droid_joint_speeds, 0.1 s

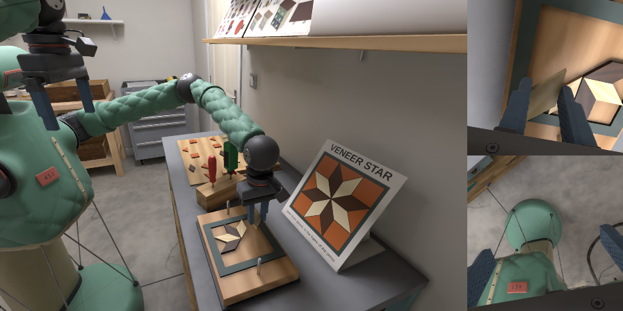R joints 137 55 -86 126 -43 105 -101, 429 -206 410, 0 0 -100, 0 -100 0, 110. L joints 110 6 -108 75 113 -81 -4, 840 -171 100, 0 1 -100, -93 -37 0, 28. Torso joints 524. Camera 783 -667 553, -2 89 -45, 100 2 0

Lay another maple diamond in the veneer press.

[0.00, -0.01, 0.00, -0.01, 0.00, 0.01, 0.00, 0.00, -0.03, -0.27, 0.01, -0.04, 0.01, 0.07, 0.22, 0.99, -0.006]
